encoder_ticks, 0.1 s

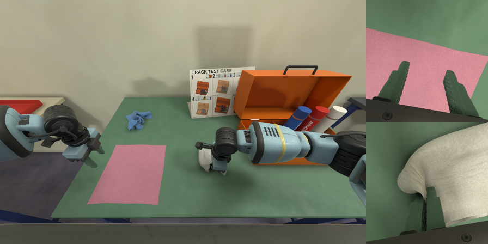R joints 91 38 -97 113 68 -79 -5, 410 -140 14, 7 1 -100, 99 -11 6, 3. L joints 112 70 -105 119 -94 80 -41, 399 344 104, 0 0 -100, 100 -1 0, 49. Torso joints 475. Base. Head 0 44. Camera 148 0 549, 72 0 -69, 0 -100 0
3088,2475,944,3336,2822,1153,1993,3,3319,2840,853,3402,977,2958,1585,49,475,0,0,2048,2049,2549

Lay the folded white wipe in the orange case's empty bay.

3088,2475,944,3332,2825,1154,1989,1,3319,2839,854,3401,978,2958,1584,49,475,0,0,2048,2049,2550
